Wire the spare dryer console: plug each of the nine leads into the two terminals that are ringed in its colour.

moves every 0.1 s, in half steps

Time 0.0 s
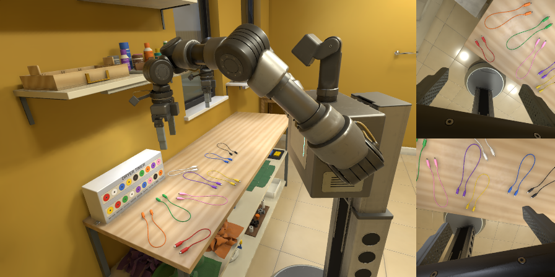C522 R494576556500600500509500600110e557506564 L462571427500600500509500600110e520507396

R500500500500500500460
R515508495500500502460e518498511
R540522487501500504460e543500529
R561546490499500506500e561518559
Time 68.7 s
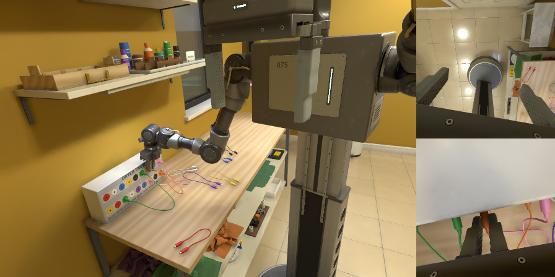C522 R412648521480597511547500588011e496613494 L514522322500600500427500568110e574458347

hold
hold
R492500503
R489500506
R487500506
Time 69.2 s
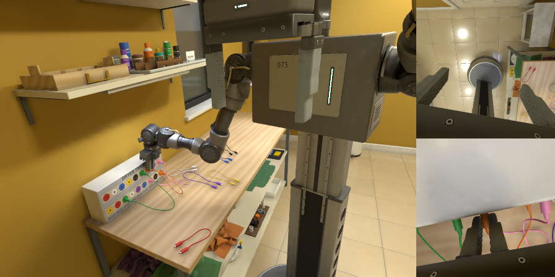C522 R412648521480598510547500588011e495612494 L514522322500600500427500568110e574458347

R485500507
R483500509
R483500509
hold
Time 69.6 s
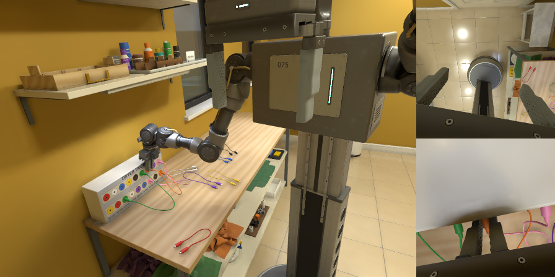C522 R411648522481598510547500588011e493612495 L514522322500600500427500568110e574458347

hold
hold
R488500504
R494500503
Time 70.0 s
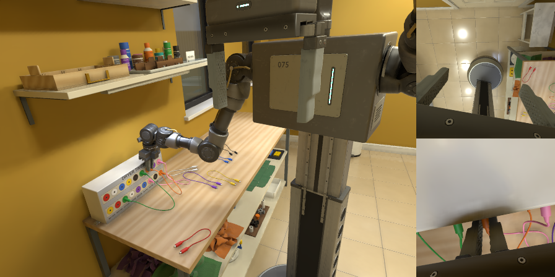C522 R411648522481598510547500588011e493612495 L514522322500600500427500568110e574458347

R498500500
R504500497
hold
hold
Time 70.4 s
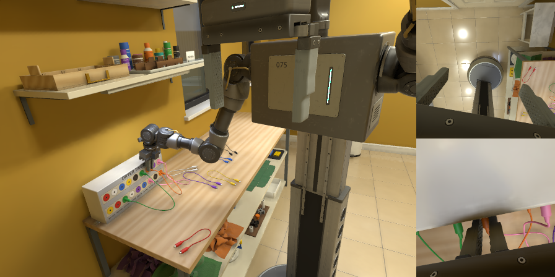C522 R411648522479597511547500588011e495612494 L513522322500600500427500568110e574458347

hold
R502498500500500500500
hold
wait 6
R502498500500500500515
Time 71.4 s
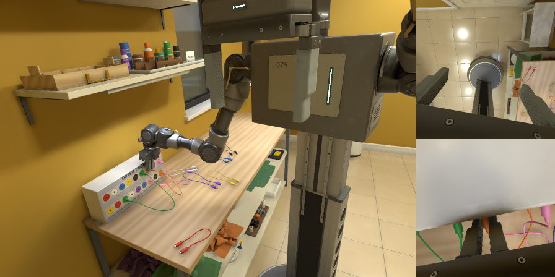C522 R411648522479597511547500588011e495612494 L514522322500600500427500568110e574458347

hold
hold
R500500500
hold
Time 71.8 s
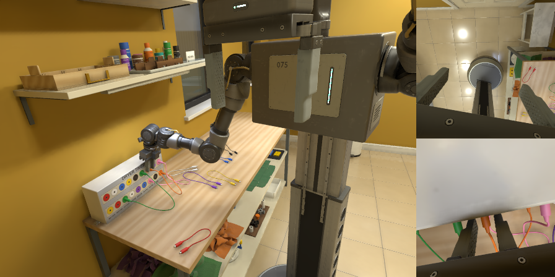C522 R411648522479597511547500588026e495612494 L514522322500600500427500568110e574458347

R507484495
R522460484
R537456457500496502500
R552474422503488504500
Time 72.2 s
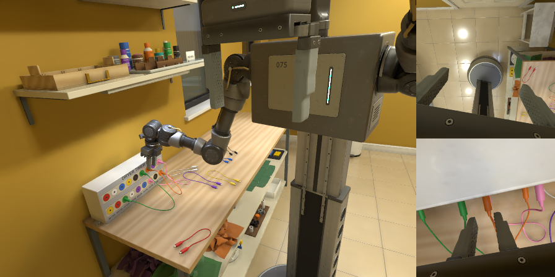C522 R416641516478597511546500589026e498614493 L514522322500600500427500568110e574458347

R558500397503484506500
R554520389503482506500
R550532390503478506500
R548536390501474506500
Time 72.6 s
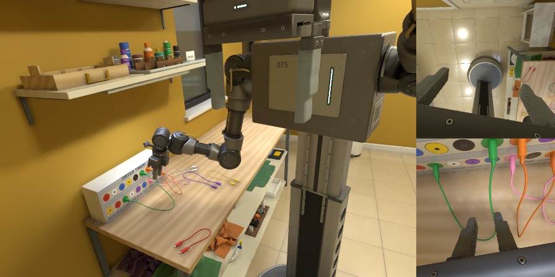C522 R427645493472596510532499595026e514618488 L514522322500600500427500568110e574458347

R548536390501468506500
R550536386501460506500
R550534386499454508500
R549534384499450508500
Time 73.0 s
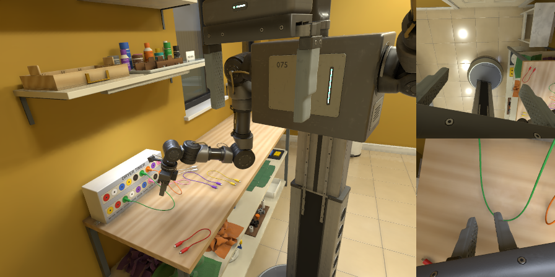C522 R437652470466594502504500600026e527619489 L514522322500600500427500568110e574458347

R549534384497446509500
R548536386497444507500
R549536384497444507500
R549534384497446507500
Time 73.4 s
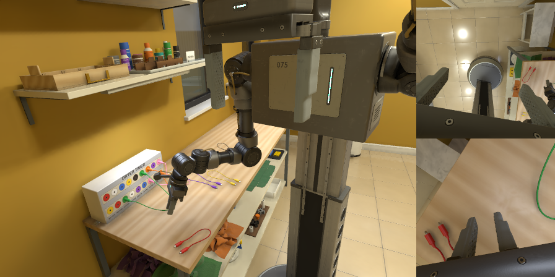C522 R448660446463592487465500594026e534619492 L514522322500600500427500568110e574458347

R548534390497450507500e489498520
R546530399495452505500e484498513
R539526418497460505500e486500502
R528520436496470503500e493502493
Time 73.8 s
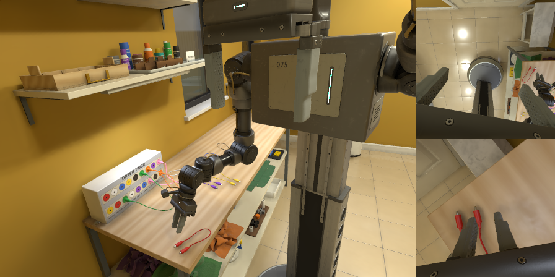C522 R456665427466590474438499579026e531618495 L514522322500600500427500568110e574457347

R518512461498482502500e497502492
R508504485498492500500e501500494
Re502500498
R500500500
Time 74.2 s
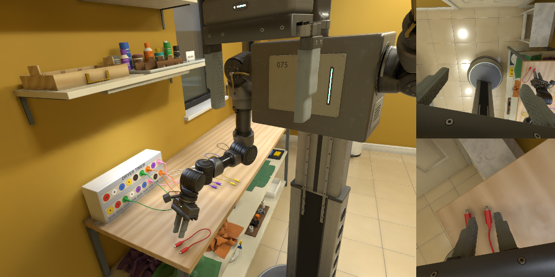C522 R458666424467590471434500575026e530619495 L514522322500600500427500568110e574458347

hold
hold
R498514500500504500500
R496530499500506500500
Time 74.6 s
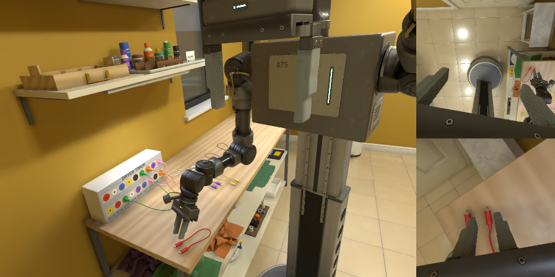C522 R458668423467590471435500576026e529619495 L514522322500600500427500568110e574458347

R496542501500506500500
R496544501500506500500
R498538502
R500526500
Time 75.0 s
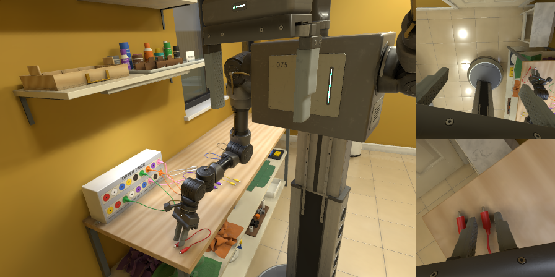C522 R457677424466590473438500578026e526618497 L514522322500600500427500568110e574458347

R500512500
R502504500
hold
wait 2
R500500500500500500473
